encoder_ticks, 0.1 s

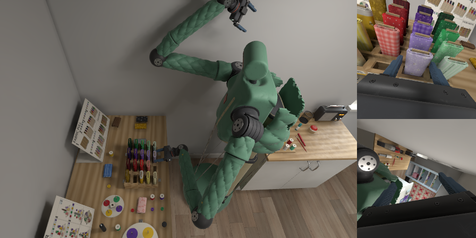R joints 94 -5 3 132 11 76 54, 114 -288 966, -82 -23 -52, -30 -60 74, 110. L joints 24 45 -80 123 -37 -84 95, 570 155 85, 92 14 -38, 15 -99 0, 70. Torso joints 901. Base. Camera 485 950 1462, -3 -65 -76, -99 -7 10
3118,1996,2079,3555,2169,2908,2659,110,2324,2559,1141,3442,1624,1096,3130,70,901,0,0,2048

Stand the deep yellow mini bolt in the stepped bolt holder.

3119,1997,2079,3556,2169,2907,2659,110,2321,2561,1142,3456,1622,1088,3124,70,901,0,0,2048
